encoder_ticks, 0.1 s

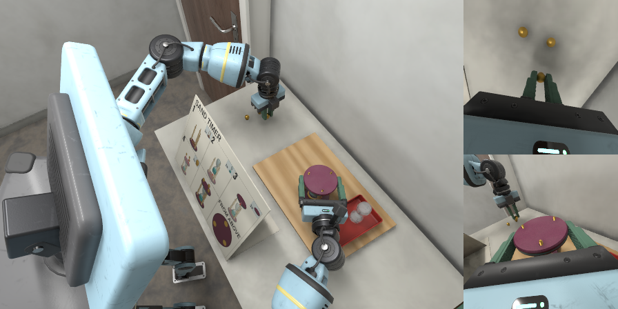R joints 83 -1 -56 57 -68 38 112, 613 188 133, 16 98 -14, 99 -17 -1, 95. L joints 132 66 -122 83 -81 75 -50, 508 506 59, -1 0 -100, 89 45 -1, 16. Torso joints 421. Base. Camera 402 -124 886, -4 50 -86, 99 -9 -10
2989,2037,1406,2702,1280,2476,3325,95,3549,2803,663,2992,1124,2905,1481,16,421,0,0,2048

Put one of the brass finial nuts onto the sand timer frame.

2990,2036,1405,2701,1279,2475,3324,84,3575,2772,685,3003,1138,2945,1788,10,421,0,0,2048
